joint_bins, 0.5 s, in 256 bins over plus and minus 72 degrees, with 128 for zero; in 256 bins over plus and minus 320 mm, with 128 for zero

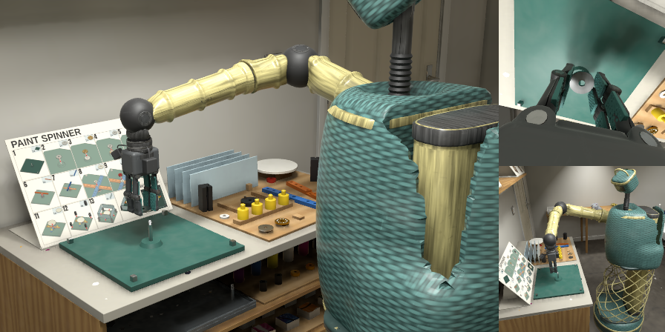R joints 105 1 79 91 106 79 -101, 630 280 117, 0 0 -100, 14 -99 0, 37. Torso joints 612. Base. Camera -879 1062 731, 77 -57 -29, -60 -80 -1

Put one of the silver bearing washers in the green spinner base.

128 128 127 133 127 127 133 71 128 128 128 128
